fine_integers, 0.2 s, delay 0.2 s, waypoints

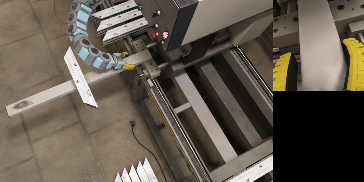R 447 34 908, 1 81 -59, 100 0 1, 74. Base. Camera 1108 -342 2293, -31 21 -93, 45 89 5
44667,3381,90830,-16536,-16648,-8545,7360,0,0,0

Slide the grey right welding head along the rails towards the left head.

42788,3209,90430,-16646,-16489,-8414,6929,-48,-2,-1
